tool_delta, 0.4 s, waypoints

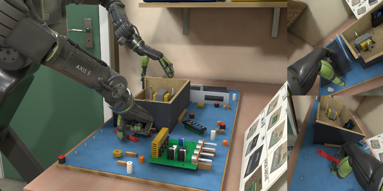R -39 381 830, -12 98 12, 73 1 69, 5, tips 18 32 107, 18 60 108, 7 44 65, -10 41 58, -21 40 52. L 49 300 1255, 16 99 -6, -94 17 28, 96, tips 15 12 123, 21 -106 124, 4 -106 125, -13 -107 122, -28 -104 102. Base. Camera 390, 0 29 96, 100 1 0

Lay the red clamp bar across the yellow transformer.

R497494498502500483495t499503498i501495498m500501497r499501498l500501499 L500500500499500500500 B500500500
